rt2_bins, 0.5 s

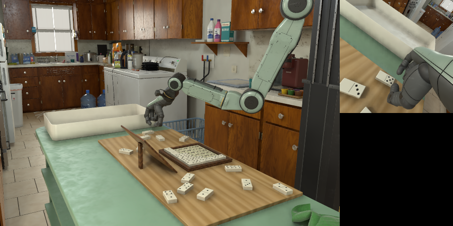R 596 -322 46, 13 9 -99, 44 -90 -2, 16, tips 22 32 129, 23 81 131, 8 52 89, -13 48 80. Camera 816 1125 446, -20 -95 -22, -98 21 0

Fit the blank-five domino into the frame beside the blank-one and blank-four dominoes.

0 128 125 127 127 128 126 220 128 128 128 128 128 128 128 128 128 128 128 128
